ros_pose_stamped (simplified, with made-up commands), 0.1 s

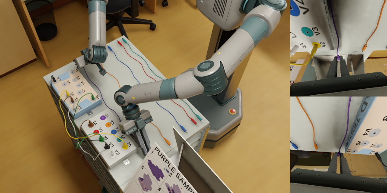R 725 -274 56, 12 -66 -74, 99 5 11, 11. L 739 318 57, 8 67 -74, -99 -1 -11, 11. Base. Camera 1055 734 1241, -33 -45 -83, -81 59 0
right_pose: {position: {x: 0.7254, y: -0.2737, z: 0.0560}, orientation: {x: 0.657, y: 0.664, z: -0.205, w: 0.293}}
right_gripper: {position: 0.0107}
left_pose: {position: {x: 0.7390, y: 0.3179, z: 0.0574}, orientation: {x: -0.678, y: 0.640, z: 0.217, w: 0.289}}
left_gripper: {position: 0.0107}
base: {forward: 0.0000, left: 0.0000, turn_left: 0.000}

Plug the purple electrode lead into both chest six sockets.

right_pose: {position: {x: 0.7219, y: -0.2644, z: 0.1100}, orientation: {x: 0.717, y: 0.629, z: -0.144, w: 0.265}}
right_gripper: {position: 0.0004}
left_pose: {position: {x: 0.7335, y: 0.3090, z: 0.1111}, orientation: {x: -0.737, y: 0.605, z: 0.156, w: 0.259}}
left_gripper: {position: 0.0000}
